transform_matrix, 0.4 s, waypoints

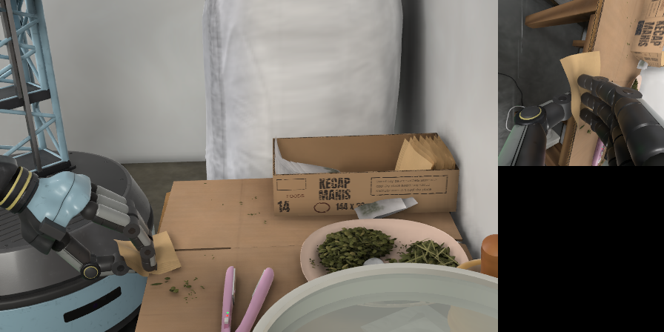R 690 -108 12, 37 65 -66, 33 57 75, 0, tips 0 -13 176, 30 3 178, 0 10 180, -30 9 180. Camera 1434 -544 519, -68 61 -41, 68 73 -5
matrix: -0.867 0.334 0.371 0.690 0.499 0.572 0.651 -0.108 0.005 0.749 -0.662 0.012; gripper: 0.000; thumb: 0.000 -0.013 0.176; index: 0.030 0.003 0.178; middle: 0.000 0.010 0.180; ring: -0.030 0.009 0.180

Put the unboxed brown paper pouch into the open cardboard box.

matrix: -0.848 0.375 0.376 0.689 0.530 0.568 0.630 -0.101 0.023 0.733 -0.680 0.035; thumb: 0.000 -0.005 0.173; index: 0.030 -0.001 0.177; middle: 0.000 0.001 0.177; ring: -0.030 0.001 0.177
